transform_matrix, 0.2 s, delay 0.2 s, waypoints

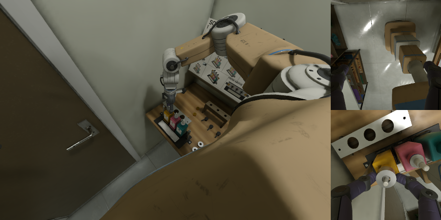R 375 -334 1006, 0 -1 -100, -90 44 -1, 29, tips 0 -23 146, 0 23 147. L 332 230 1364, -18 0 -98, 0 -100 0, 126, tips 0 75 146, 0 -74 147. Base. Head -40 55. Camera 71 -47 1582, 44 -37 -82, -64 -77 0
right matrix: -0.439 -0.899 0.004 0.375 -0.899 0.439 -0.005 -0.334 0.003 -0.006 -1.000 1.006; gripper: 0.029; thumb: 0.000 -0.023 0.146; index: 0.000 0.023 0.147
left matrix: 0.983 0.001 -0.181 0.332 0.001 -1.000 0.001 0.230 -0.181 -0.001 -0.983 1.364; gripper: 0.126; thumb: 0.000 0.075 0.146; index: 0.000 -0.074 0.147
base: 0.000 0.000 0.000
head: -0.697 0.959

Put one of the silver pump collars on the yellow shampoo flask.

right matrix: -0.440 -0.898 -0.001 0.375 -0.898 0.440 0.000 -0.334 0.001 0.000 -1.000 0.998; gripper: 0.013; thumb: 0.000 -0.016 0.145; index: 0.000 0.013 0.144
left matrix: 0.984 0.000 -0.181 0.332 0.000 -1.000 0.001 0.230 -0.181 -0.001 -0.984 1.364
